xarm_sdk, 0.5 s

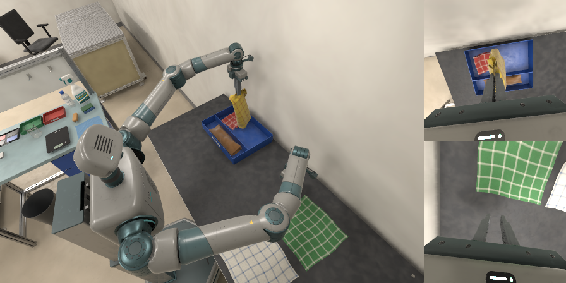R 741 -86 95, -6 -2 -100, -97 -25 7, 30. L 727 474 311, 0 0 -100, 18 -98 0, 3. Base. Camera 320 -497 1150, 12 63 -77, 93 -35 -13
right.set_servo_cartesian([740.8, -85.7, 94.5, 176.2, -0.1, -75.8])
right.set_gripper_position(198)
left.set_servo_cartesian([726.6, 474.4, 311.3, 179.9, 0.0, 10.1])
left.set_gripper_position(22)
base.move(0.0, 0.0, 0.0)

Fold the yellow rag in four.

right.set_servo_cartesian([740.8, -85.7, 94.6, 176.2, -0.1, -75.8])
left.set_servo_cartesian([726.6, 474.4, 311.3, 180.0, 0.0, 10.0])
left.set_gripper_position(0)
